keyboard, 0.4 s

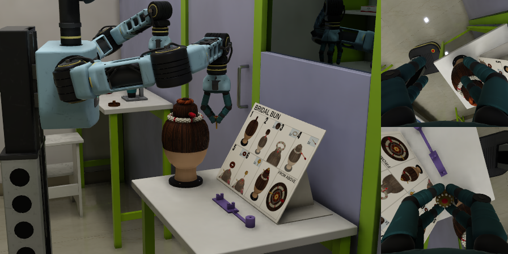R 79 387 1626, 1 100 0, -100 1 9, 1, tips 20 -7 131, 19 10 131, -19 8 130, -19 -8 130. L -109 306 1993, 0 100 -1, 99 0 -15, 58, tips 19 37 131, 19 -37 131, -19 -37 131, -19 37 131. Base. Camera 665, 0 25 97, 100 0 0

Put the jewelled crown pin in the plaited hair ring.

R> a37 r48 w72 q1 x1 middle 0 2 1 L> a2 w3
